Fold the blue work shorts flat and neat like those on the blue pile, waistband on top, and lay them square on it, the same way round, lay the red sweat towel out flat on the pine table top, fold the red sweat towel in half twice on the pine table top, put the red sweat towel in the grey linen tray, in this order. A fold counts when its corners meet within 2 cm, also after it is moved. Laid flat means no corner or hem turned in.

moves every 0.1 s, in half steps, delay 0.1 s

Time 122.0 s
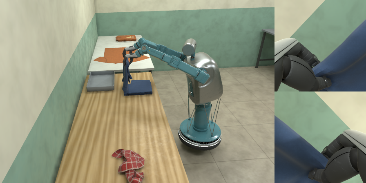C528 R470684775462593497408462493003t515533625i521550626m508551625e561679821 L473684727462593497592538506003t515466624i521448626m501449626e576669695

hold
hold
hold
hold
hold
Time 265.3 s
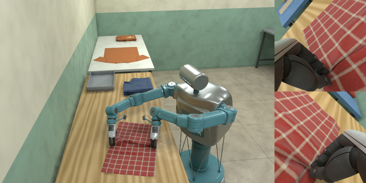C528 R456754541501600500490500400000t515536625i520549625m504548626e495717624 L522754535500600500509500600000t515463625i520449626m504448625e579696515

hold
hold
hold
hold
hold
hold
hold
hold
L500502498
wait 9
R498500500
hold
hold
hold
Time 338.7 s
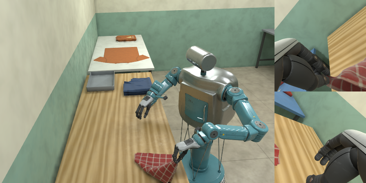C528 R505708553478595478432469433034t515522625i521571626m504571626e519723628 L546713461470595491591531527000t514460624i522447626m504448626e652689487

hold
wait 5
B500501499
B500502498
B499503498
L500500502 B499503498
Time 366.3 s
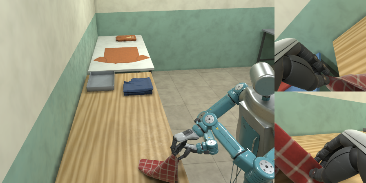C528 R552746499429560464434460564006t516537625i521558625m504557625e614729571 L543696458470595491591531527000t514460624i522447626m504448626e620683412

Rt500505500i500495500m500495500
Rt500505500i500495500m500495500
Rt500506500i500495500m500495500
Rt500507499i500494499m500494499
Rt500503499i500492498m500494499
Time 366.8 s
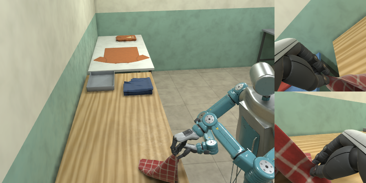C528 R552746499429560464434460564000t515539626i522554627m504552626e614729571 L543696458470595491591531527000t514460624i522447626m504448626e620683412

Rt500508497i499494498m500497498
Rt501513496i499492497m501496497
Rt501519494i498490496m501495497
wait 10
R496494504502498498500 L496496502
R492486508502496496500 L494490504500502502500
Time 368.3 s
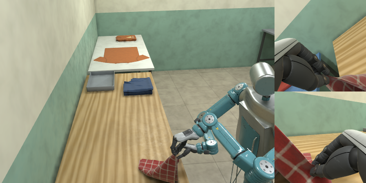C528 R552745499429560464434460564000t515539626i521553626m504552626e614729572 L543696458470595491591531527000t514460624i522447626m504448626e620683412

R490482510504494496500e486484516 L492486506
R488480510506494498500e484482518 L490486504500502504500
R486478512506494496500e486482518 L488486506498502504500
R482474514506494496500e486482520 L486486508498502504500
R480470518508492496500e484478524 L484486510500502504500
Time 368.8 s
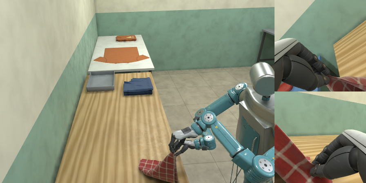C528 R548740502433565464430460558000t515539626i521553626m504552626e610725577 L540692459467594491591534525000t514460624i522447626m504448626e619681414

R478468520510492496500e482476526 L482486510500504504500
R474464524510492494500e482472528 L482484512498504504500
R472460524510490494500e482468530 L480484512498504506500
R470458528512490496500e482464530 L478486514500504506500
R468456530514490496500 L476488516500504506500
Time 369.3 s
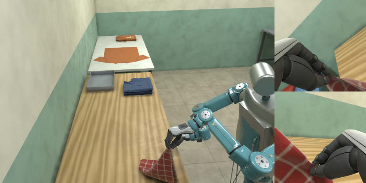C528 R542731508439571465423458548000t515539626i521553626m504551626e605717584 L534688462463592491590538521000t514460624i522447626m504448626e617680418

R464452534516490494500 L472488518498504508500
R460446537518488496500 L470490520498506508500
R455442545520488496500 L468490522498506508500
R453438549520488496500e486440538 L468492526498506508500
R449434553522488498500 L466492528500506508500
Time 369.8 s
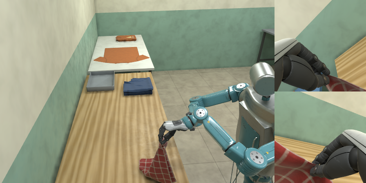C528 R531717518445579471417454532000t515539626i521553626m504551626e601704594 L526685467457590492588544517000t514460624i522447626m504448626e613679424

R447432553522488500500 L464492526500506508500
R445436549522490500500 L462494523498506508500
R445440545520490500500 L462496521498504508500
R448446537518492502500 L462498518500504508500
R452454531518492504500 L464500514500504508500
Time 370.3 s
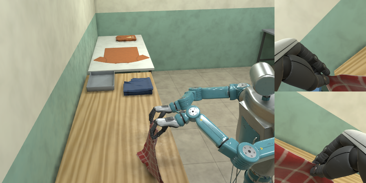C528 R517700532448583482415450514000t515539626i521553626m504551626e599690599 L516683474450587493586550512000t514460624i522447626m504448626e610679432

R454460523516492504500e494464496 L464500510500504508500
R454464521514494504500e494466492 L464500510500504506500e494494522
R454468517512496506500e494472486 L466500510500504506500e494492522
R456470515510496506500 L468500506500504506500
R460474511508496504500 L470500504500504506500
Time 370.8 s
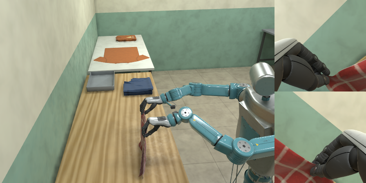C528 R504690539445583491416445502000t515540626i521553626m504551626e597682596 L506683477445583495583555509000t514460624i522447626m504448626e608678438

R462478512508496504500 L472500504
R466482508508496506500 L474500504500502504500
R468482506506498506500 L474500502498502504500
R472486504506498504500 L478500500
R476490504504498504500 L482500500500500504500
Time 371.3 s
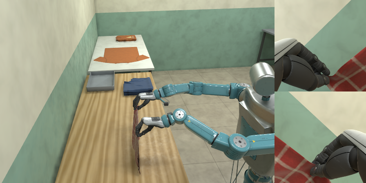C528 R494684541442582494419442495000t515540626i521553626m504551626e596678590 L498683478442582495581558506000t514460624i522448626m504448626e606677445

R486494502 L490500500
hold
hold
hold
hold
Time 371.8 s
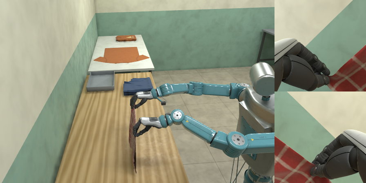C528 R491683541441581495419441494000t515540626i521553626m504551626e596677588 L496683478441581495580559506000t514460624i522448626m504448626e606677446

hold
hold
hold
hold
hold
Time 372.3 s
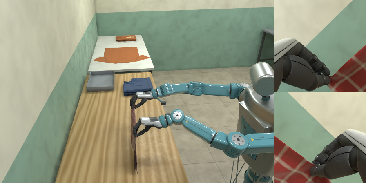C528 R491683541441581495419441494000t515540626i521553626m504551626e596677588 L496683478441581495580559506000t514460624i522448626m504448626e606677446

hold
hold
hold
hold
hold
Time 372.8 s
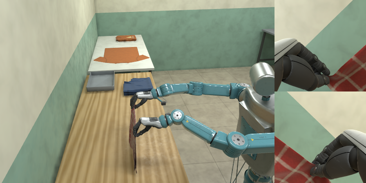C528 R491683541441581495419441494000t515540626i521553626m504551626e596677588 L496683478441581495580559506000t514460624i522448626m504448626e606677446

hold
hold
hold
hold
hold
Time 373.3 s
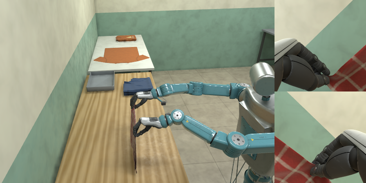C528 R491683541441581495419441494000t515540626i521553626m504551626e596677588 L496683478441581495580559506000t514460624i522448626m504448626e606677446

hold
hold
hold
hold
hold
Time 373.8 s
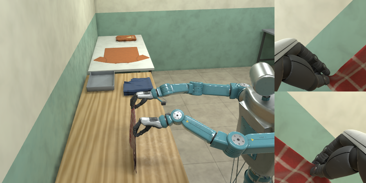C528 R491683541441581495419441494000t515540626i521553626m504551626e596677588 L496683478441581495580559506000t514460624i522448626m504448626e606677446

hold
hold
hold
hold
hold
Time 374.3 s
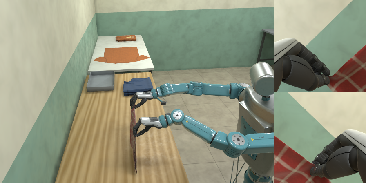C528 R491683541441581495419441494000t515540626i521553626m504551626e596677588 L496683478441581495580559506000t514460624i522448626m504448626e606677446

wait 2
R492506500 L490506498
R482514500 L482514498
R480520500500500502500 L480518498500500502500
R484520500 L484520498
R490520500 L490522498
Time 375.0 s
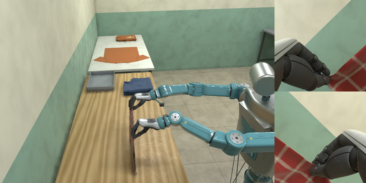C528 R488686541441580495420440494000t515540626i521553626m504551626e595678585 L493686477441580495580560506000t514460624i522448626m504448626e606678450

R498522500 L498522500
R508524502500500502500 L510524500
R518526504 L520526500
R528526502 L526526500
R532528502e508516538 L530528502
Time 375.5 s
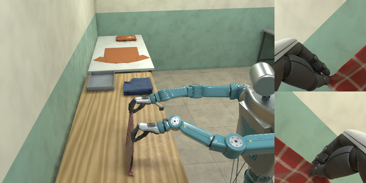C528 R490693542440580495421440494000t515540626i521553626m504551626e596684590 L495693478440580496580560506000t514460624i522448626m504448626e606683445

R532528504 L534528502
R532528504 L534528502
R534530502 L534530502e510520466
R536530502 L534530502e512518466
R536530502 L536530502
